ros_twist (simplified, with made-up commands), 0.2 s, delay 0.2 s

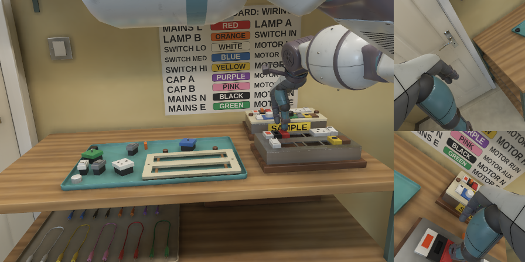R 784 -486 95, -1 -1 -100, 100 1 -1, 35, tips 20 20 152, 21 96 155, 8 54 92. L 458 576 290, 0 0 -100, -100 0 0, 119, tips 21 14 152, 30 -130 154, 6 -130 154. Base. Camera -235 -196 396, 95 -2 -30, -3 -100 -4

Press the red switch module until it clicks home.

right_twist: {linear: {x: 0.001, y: 0.000, z: 0.009}, angular: {x: 0.00, y: 0.00, z: 0.00}}
right_gripper: {position: 0.036}
right_thumb: {thumb_x: 0.000, thumb_y: 0.000, thumb_z: 0.000}
right_index: {index_x: 0.000, index_y: 0.000, index_z: 0.000}
right_middle: {middle_x: 0.000, middle_y: 0.000, middle_z: 0.000}
left_twist: {linear: {x: 0.000, y: 0.000, z: 0.000}, angular: {x: 0.00, y: 0.00, z: 0.00}}
left_gripper: {position: 0.119}
left_thumb: {thumb_x: 0.000, thumb_y: 0.000, thumb_z: 0.000}
left_index: {index_x: 0.000, index_y: 0.000, index_z: 0.000}
left_middle: {middle_x: 0.000, middle_y: 0.000, middle_z: 0.000}
cmd_vel: {linear: {x: 0.000, y: 0.000}, angular: {z: 0.00}}
